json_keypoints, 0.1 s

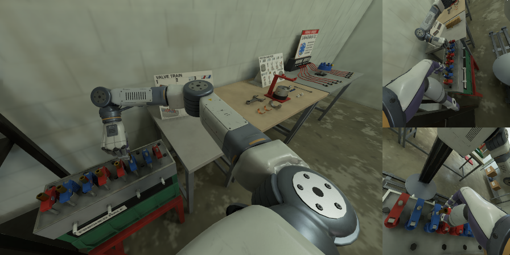R 515 -63 144, -1 0 -100, -92 38 1, 4, tips 15 33 124, 16 59 126, 7 45 62, -11 43 56, -22 41 51. L 410 285 320, 1 0 -100, -34 94 0, 96, tips 15 12 123, 21 -106 124, 4 -106 125, -13 -107 122, -28 -104 102. Base. Head -40 40. Camera 115 -54 549, 59 -49 -65, -64 -77 0
{"right": {"points": [516.3, -63.1, 264.0, 526.2, -67.6, 143.9, 503.7, -58.3, 144.2], "thumb": [14.8, 32.8, 124.3], "index": [15.7, 59.2, 125.6], "middle": [6.9, 45.3, 62.3], "ring": [-10.6, 42.6, 55.9], "little": [-22.0, 41.5, 50.8]}, "left": {"points": [408.9, 284.8, 440.1, 389.8, 339.0, 319.8, 429.6, 230.0, 320.4], "thumb": [15.0, 12.0, 123.1], "index": [21.1, -105.7, 124.2], "middle": [4.0, -106.2, 125.3], "ring": [-12.5, -106.9, 121.5], "little": [-28.1, -104.4, 102.2]}, "base": [0.0, 0.0, 0.000], "head": [-0.695, 0.701]}

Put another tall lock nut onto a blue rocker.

{"right": {"points": [516.3, -63.1, 261.0, 524.2, -66.8, 140.9, 505.7, -59.1, 141.1], "thumb": [17.2, 50.4, 118.4], "index": [18.3, 41.4, 118.7], "middle": [6.9, 45.3, 62.2], "ring": [-10.8, 42.9, 55.6], "little": [-21.2, 40.6, 51.5]}, "left": {"points": [408.6, 285.0, 440.1, 389.5, 339.1, 319.8, 429.4, 230.2, 320.4]}, "base": [0.0, -0.2, 0.000]}
